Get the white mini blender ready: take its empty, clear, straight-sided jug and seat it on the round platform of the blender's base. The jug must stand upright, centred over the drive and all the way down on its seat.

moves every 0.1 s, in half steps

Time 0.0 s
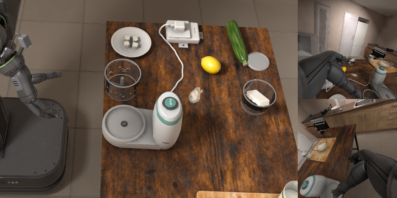C555 R463722402577559526500541409081t513490603i518589604m503590605r489590602l476588586e359712402 L502727524515557419402515492081t513510603i518411604m503411605r489410602l476412586e452742621

R498498500 L498498500
R505504510498496498500t500506501i500494501m500494500r500494500l500496502
R518514520498490498500t500511501i500489501m500488500r500488500l500491504
R531526535496482496500t500511501i500488501m500488500r500488500 L496500502
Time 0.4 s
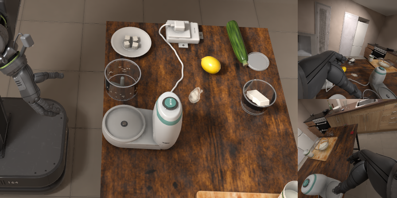C555 R465723404576559528503540408071t513497605i518581606m503582605r490582602l476582589e360712401 L502727524515557419401515492081t513510603i518411604m503411605r489410602l476412586e453742621

R545536546493474495500t500512500i500489500m500488500r500489500
R551540551489466491500t500512500i500489500m500488500r500488500l501494503
R553542551489460491500t500512500i500489500m500488500r500488500l501489502
R549542550487458491500t500505500i500498500m500498500r500494500l500491502 L498498500
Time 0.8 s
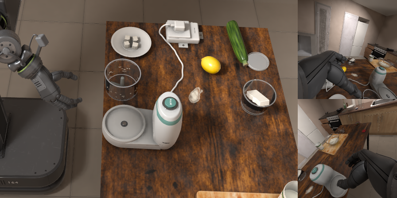C555 R475730413571557540524533409044t513511605i518568606m503568605r490568602l477572592e366714396 L502727524515557419401515492081t513510603i518411604m503411605r489410602l476412586e452742621

R547540546487456491500t501515498i500493499m500496499r500496500l500492500
R544538544487456489500t500503500i500497500m500497500l500499500
R544536542489458489500t500508499i500494499m500496499l500498500
R544536542489458491500t501516496i500489498m500492499
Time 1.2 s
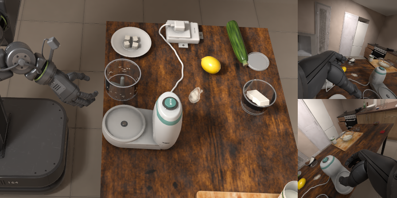C555 R483737422562557553549525416033t513518604i518563605m503565605r490566602l477568592e373718391 L502727524515557419401515492081t513510603i518411604m503411605r489410602l476412586e452742621

R544536542487458491500t500497500i500501500m500499500
R544536540487458491500m500501501
R544538540487458489500t499488502
R544540540487458489500
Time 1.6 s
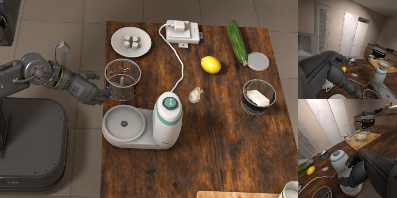C555 R491744429550559564570515431036t513515604i518564605m503564605r490565602l477567592e383721386 L502727524515557419401515492081t513510603i518411604m503411605r489410602l476412586e452742621

R544540542487458491500
R546542544489458491500
R549546546489458491500
R553554551489458489500
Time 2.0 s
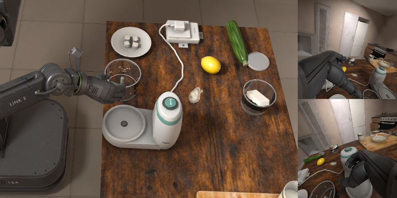C555 R498751436537561570585508448038t513514604i518565605m503565605r490565602l477567592e395727383 L502727524515557419401515492081t513510603i518411604m503411605r489410602l476412586e452742621

R558562559487458489500
R561570567489466493500
R563578570493480495500
R557582569498492498500
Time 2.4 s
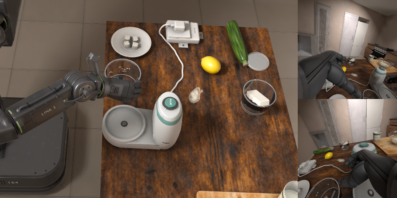C555 R511766449524564573595500468038t513514604i518565605m503565605r490565602l477567592e413738382 L502727524515557419401515492081t513510603i518411604m503411605r489410602l476412586e452742621

R550582566
R537572555500500500500
R526556542
R513538527
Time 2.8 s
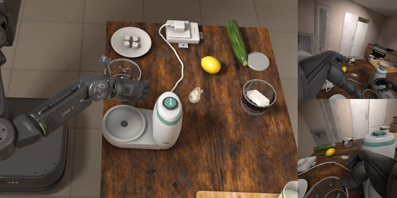C555 R517778458523564573595500469038t513514604i518565605m503565605r490565602l477567592e425750385 L502727524515557419401515492081t513510603i518411604m503411605r489410602l476412586e452742621

R505518514
hold
hold
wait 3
R496496500
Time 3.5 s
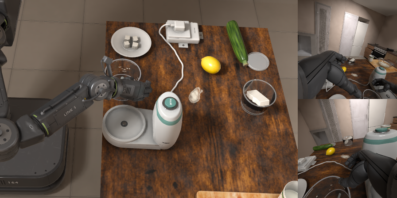C555 R518780459524564573595500469038t513514604i518565605m503565605r490565602l477567592e427752386 L502727524515557419401515492081t513510603i518411604m503411605r489410602l476412586e452742621

hold
hold
hold
R490500503
R487502507t500502500i500498500m500498500r500497500l500498500
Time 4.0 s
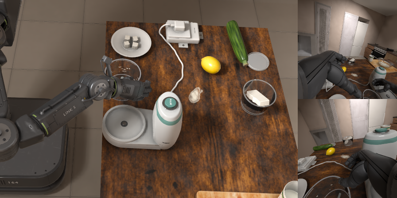C555 R517780459524564573595500469038t513514604i518565605m503565605r490565602l477567592e427752385 L502727524515557419401515492081t513510603i518411604m503411605r489410602l476412586e452742621

R489514515t500505500l500497500
R496526522t500502500m500498500r500498500l500499500
R504536526t500502500r500497500l500496500
R508538525t501509498i500495499m500497499r500494500l500494500
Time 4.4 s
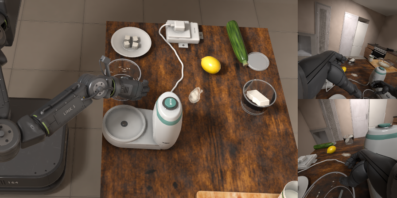C555 R517784462524564573595500469033t513517604i518563605m503563605r490563602l477565592e428755386 L502727524515557419401515492081t513510603i518411604m503411605r489410602l476412586e452742621

R506536522t500501500i500498500m500497500r500498500l500499500
R504530518t500503500i500496500m500495500r500495500l500496500
R501522514t499501501i500497501m500496500r500496500l500495500e513514509
R501516510i500496500m500495500l500496500e509510505
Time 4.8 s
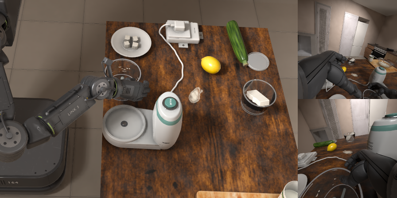C555 R518789465524564573595500469026t513521604i518559605m503559605r490558602l477561592e431759388 L502727524515557419401515492081t513510603i518411604m503411605r489410602l476412586e452742621

Rt500503500i500495500m500496500l500497500e506504503
Rt501506499i500496499m500498500
Rt501514496i500492498m500496499
Rt500503500i500497500m500497500r500497500l500497500
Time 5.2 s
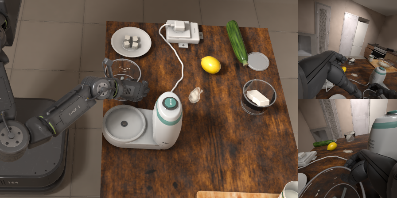C555 R518791466524564573595500469013t513528603i518553605m503554605r490555602l476556592e431759389 L502727524515557419401515492081t513510603i518411604m503411605r489410602l476412586e452742621

Rt499500501i500498501m500495500r500495500l500494500
Rt499492502i500499501r500494500
Ri500496500m500495500r500494500l501494500
Ri500495500m500495500r500494500l501494500
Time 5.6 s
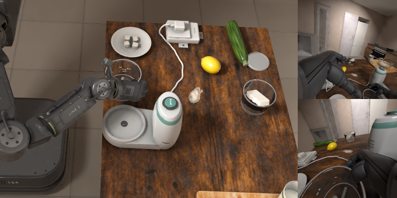C555 R518791466524564573595500469012t512525604i518550605m503549605r490549602l477551592e431759389 L502727524515557419401515492081t513510603i518411604m503411605r489410602l476412586e452742621

Ri500496500m500495500r500494500l500494500
Ri500495500m500495500r500495500l500495500
Ri500495500m500496500
Rt501507499i500497499m500499499
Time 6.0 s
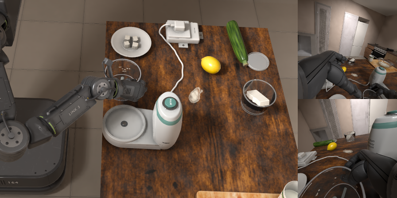C555 R518791466524564573595500469008t512524604i518545606m503543605r490543603l477544592e431759389 L502727524515557419401515492081t513510603i518411604m503411605r489410602l476412586e452742621

Rt502517495i499493497m500497498
Rt503527490i499488494m500494497
Rt503528487i499486493m501493497r500496500l500498500
Rt503524488i499485492m501493496l500497500
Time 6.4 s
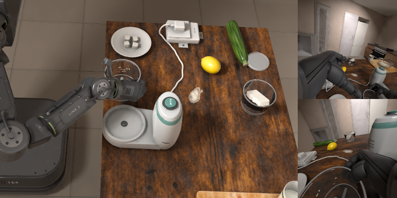C555 R518791466524564573595500469000t513532603i518542605m503542604r489542603l477543592e431759389 L502727524515557419401515492081t513510603i518411604m503411605r489410602l476412586e452742621

Rt503524488i498484492m501491496l500496500
Ri499483492m500491495r501495497
Rr501494497
Rr501495497
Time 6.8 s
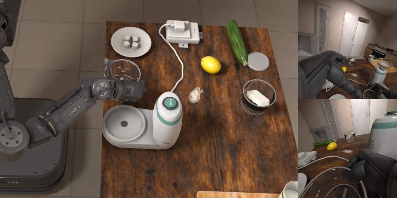C555 R518791466524564573595500469000t513532603i517542605m504541604r489539602l477540592e431759389 L502727524515557419401515492081t513510603i518411604m503411605r489410602l476412586e452742621

hold
R498496500
R498484500
R498468498m500492496r501497499
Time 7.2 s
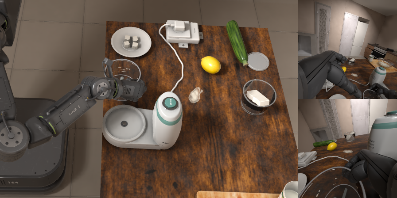C555 R518790466524564573595500469000t513532603i517542605m504541604r489538602l477540592e431759389 L502727524515557419401515492081t513510603i518411604m503411605r489410602l476412586e452742621

R495444492500504500500
R492424483500508500500
R490410463500516500500
R487408445500526500500
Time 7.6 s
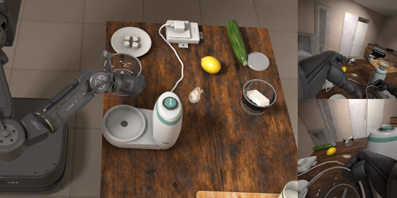C555 R518780464526564572594500466000t513532603i517542605m502541604r489538602l477540592e429754387 L502727524515557419401515492081t513510603i518411604m503411605r489410602l476412586e452742621

R483420425500534500500
R480434414500538500500
R479454406500540500500
R479470404500540500500
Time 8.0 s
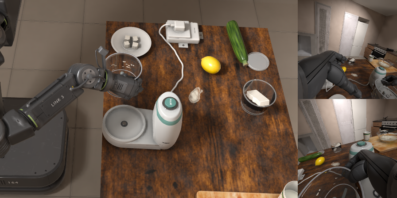C555 R515766448542564564583500444000t513532603i517542605m502541604r489538602l477540592e420744383 L502727524515557419401515492081t513510603i518411604m503411605r489410602l476412586e452742621

R479484402500542500500t502525487i499484491
R478496400500540500500
R478506396500540500500
R480518393500538500500
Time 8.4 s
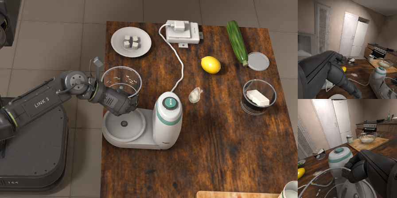C555 R513765429557564551567500426000t513532603i517541604m502541604r489538602l477540592e409735381 L502727524515557419401515492081t513510603i518411604m503411605r489410602l476412586e452742621

R483526401500532500500
R486532413498526500500
R490532433498516502500
R493528452
